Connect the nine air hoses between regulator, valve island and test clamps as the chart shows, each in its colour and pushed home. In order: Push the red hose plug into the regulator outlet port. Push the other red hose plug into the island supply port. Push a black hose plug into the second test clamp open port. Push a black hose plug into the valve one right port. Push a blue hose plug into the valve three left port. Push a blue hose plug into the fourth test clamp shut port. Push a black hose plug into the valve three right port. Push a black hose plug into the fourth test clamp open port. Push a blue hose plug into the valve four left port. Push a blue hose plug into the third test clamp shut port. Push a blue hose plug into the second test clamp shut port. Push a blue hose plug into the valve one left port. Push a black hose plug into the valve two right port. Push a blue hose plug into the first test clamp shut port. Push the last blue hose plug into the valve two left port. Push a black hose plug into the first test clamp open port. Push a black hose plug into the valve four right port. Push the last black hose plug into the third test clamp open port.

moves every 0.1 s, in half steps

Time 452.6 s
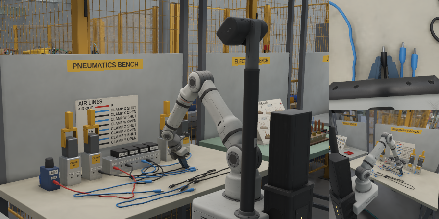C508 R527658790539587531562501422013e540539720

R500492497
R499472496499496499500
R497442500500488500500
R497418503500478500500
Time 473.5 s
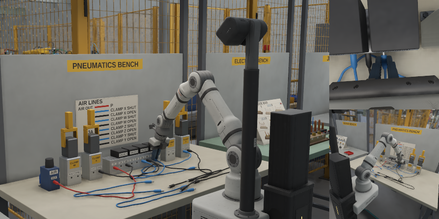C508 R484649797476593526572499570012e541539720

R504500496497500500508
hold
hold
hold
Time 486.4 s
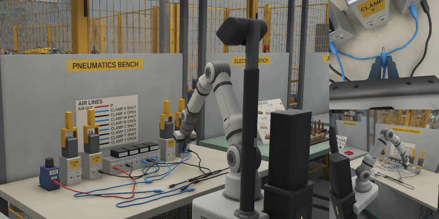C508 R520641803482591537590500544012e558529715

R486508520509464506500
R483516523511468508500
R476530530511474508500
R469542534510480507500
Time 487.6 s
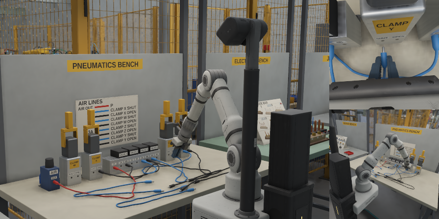C508 R511650814465586537573500568012e556538727

R485498516497498497500
R487498513
R489498512
R490500510
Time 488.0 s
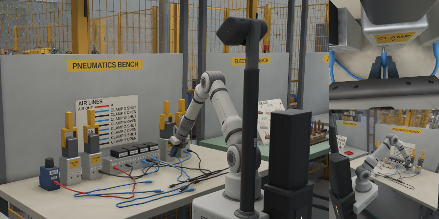C508 R508650817466587535572500569012e554540728

R492498509
hold
hold
hold
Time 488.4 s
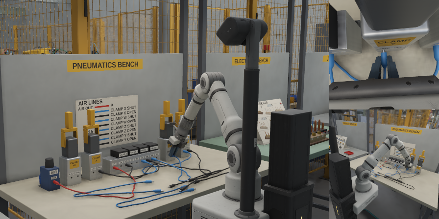C508 R508650818466587535572500569012e554541729

hold
R493498507
R487498513
R483498517
R481500520
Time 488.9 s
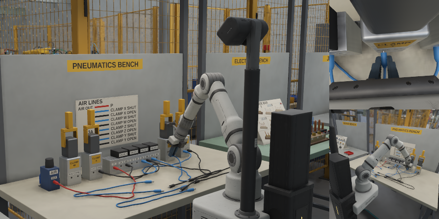C508 R507650818467588534572500569012e553542730

R481500520
hold
hold
R492498509
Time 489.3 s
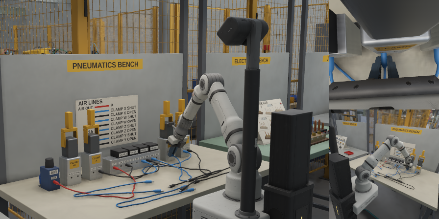C508 R506650819467588534572500569012e553543730

R496498504
R500498500
R503498497
R504498496
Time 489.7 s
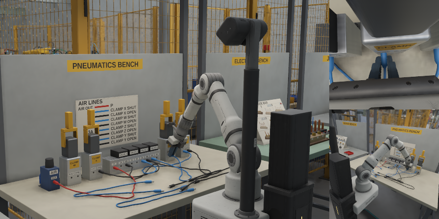C508 R506650819466587535572500569012e553542730

hold
hold
R504496496500500500512
hold
hold
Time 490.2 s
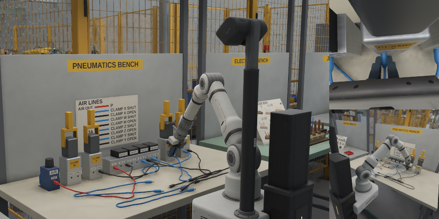C508 R506650819466587536572500569015e553542730

hold
hold
hold
R503490497
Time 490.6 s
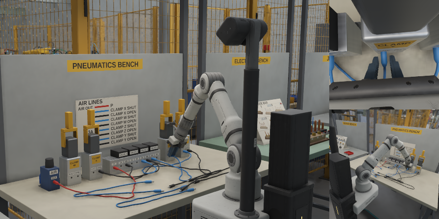C508 R507650818466587536572500569024e554541729

R506472494
R508446486500502500500
R512426476500504500500
R506430462500514500500
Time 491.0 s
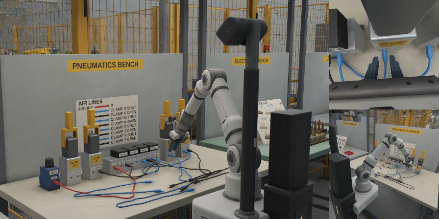C508 R508640816467587536573500568024e556535723

R493458449500526500500
R479488441500534500500
R475502440500538500500
R476504441500538500500
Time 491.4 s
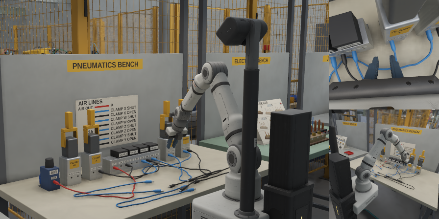C508 R506635804475587543586500550024e554528713

R478504442500538500500
R478506442499538501500
R476506441499538501500
R476506441500538500500
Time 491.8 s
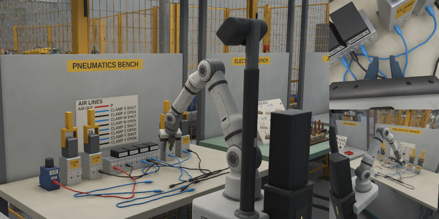C508 R501636792487587547597500525024e549526705

R476506441501540499500
R476506441500540500500
R478506440500540500500
R478506440500538500500
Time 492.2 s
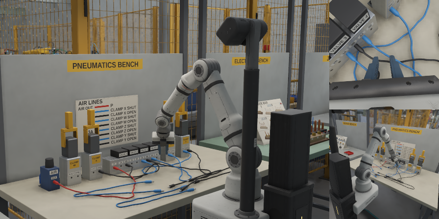C508 R496637779501587550600500497024e543525700

R478506440500538500500
R476506441500538500500
R476506441500538500500
R478506440500538500500
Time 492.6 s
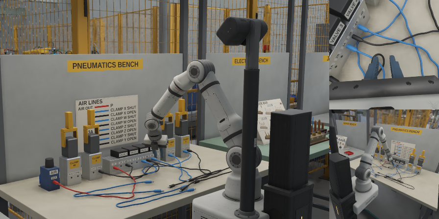C508 R491638767515587548596500470024e537526695

R478506440500538500500
R478506440500538500500
R475506440500538500500
R475506440500538500500
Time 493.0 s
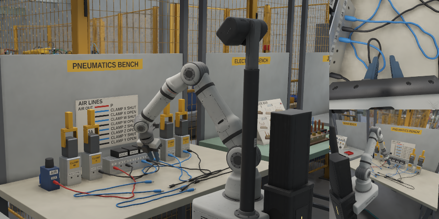C508 R486640754527586542584500445024e530529692

R475506440500538500500
R478506440500538500500
R478506440499538499500
R478506440499538499500
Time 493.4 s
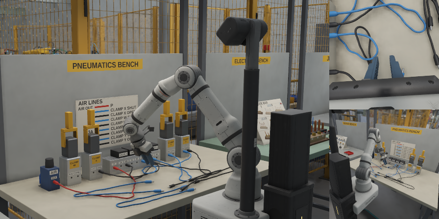C508 R481641741538586533566500425024e524532690

R476506438500540500500
R476506441500538500500
R479506447500534500500
R484506456500528500500
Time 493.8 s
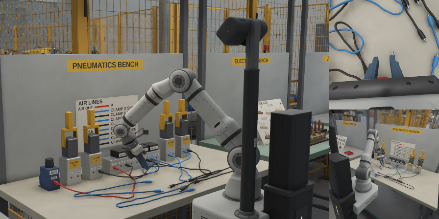C508 R477642729546586522543500410024e518536688

R487502468499520501500
R491502480499512501500
R497500492
hold
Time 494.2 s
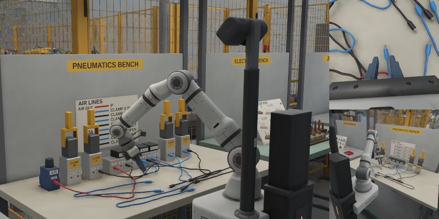C508 R475643724547587517534500406024e516537687

hold
hold
R508514500499498501500
R518530501499496504500
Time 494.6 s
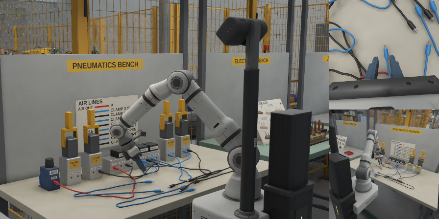C508 R475644724547587517534500406024e517537687

R526546502499494504500
R526554502497494506500
R516554501499496504500
R506542500
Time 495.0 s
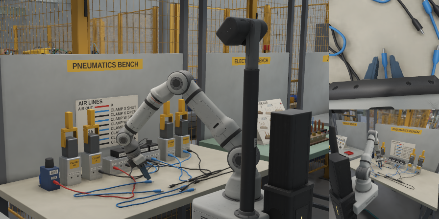C508 R480654725543589517537500407024e516538689

R501530499
R501520499
R500510500
R500506500
